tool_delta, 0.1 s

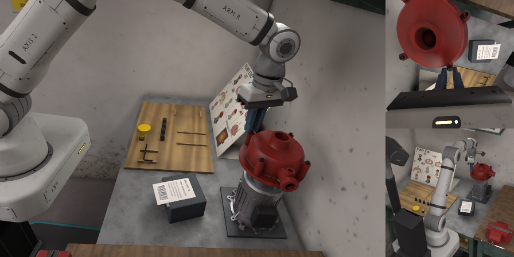R 199 347 519, -1 100 -1, -93 -1 -36, 13. Base. Camera 637, 6 58 81, 99 -11 0

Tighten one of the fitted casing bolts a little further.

R500501499501499496510
